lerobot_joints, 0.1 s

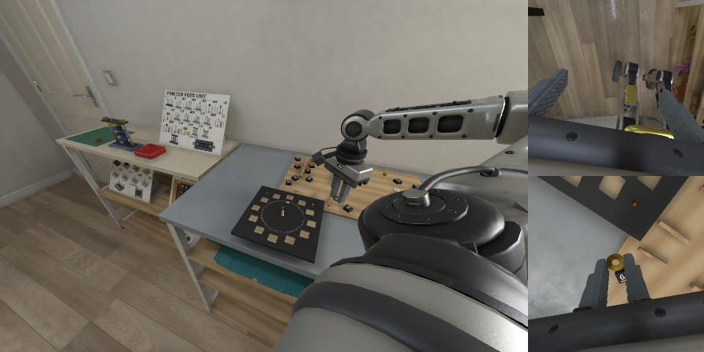R joints 59 125 -73 122 100 -74 114, 195 -505 88, -1 0 -100, 90 -43 -1, 20. L joints 135 59 -100 104 120 -112 49, 360 279 317, 0 0 -100, 0 -100 0, 110. Torso joints 377. Base. Head -49 34. Camera 98 -67 428, 54 -62 -57, -75 -66 0
{"right_j1.pos": 59.5, "right_j2.pos": 125.0, "right_j3.pos": -73.0, "right_j4.pos": 122.3, "right_j5.pos": 99.8, "right_j6.pos": -74.2, "right_j7.pos": 114.1, "right_grip.pos": 18, "left_j1.pos": 135.2, "left_j2.pos": 58.7, "left_j3.pos": -100.2, "left_j4.pos": 103.7, "left_j5.pos": 120.4, "left_j6.pos": -111.9, "left_j7.pos": 48.9, "left_grip.pos": 100, "t1.pos": 376.6, "forward.pos": 0.0, "left.pos": 0.0, "turn_left.pos": 0.0, "pan.pos": -48.8, "tilt.pos": 34.4}

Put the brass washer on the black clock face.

{"right_j1.pos": 56.9, "right_j2.pos": 116.5, "right_j3.pos": -64.1, "right_j4.pos": 127.0, "right_j5.pos": 99.0, "right_j6.pos": -78.4, "right_j7.pos": 128.4, "right_grip.pos": 0, "left_j1.pos": 135.2, "left_j2.pos": 58.7, "left_j3.pos": -100.2, "left_j4.pos": 103.7, "left_j5.pos": 120.4, "left_j6.pos": -111.9, "left_j7.pos": 48.9, "left_grip.pos": 100, "t1.pos": 376.6, "forward.pos": 0.0, "left.pos": 0.0, "turn_left.pos": 0.0, "pan.pos": -48.8, "tilt.pos": 34.4}
